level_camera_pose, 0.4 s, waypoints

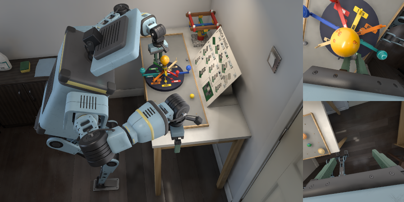R 71 978 605, 0 100 0, 11 0 -99, 110. L 12 1166 1289, 0 100 -1, -93 0 -36, 18. Base. Camera 1299, -2 77 63, 100 3 0
R518745401500600500511500401110 L503792572500600499407500464018 B500500500

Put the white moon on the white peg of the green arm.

L503794572500600499407500464015
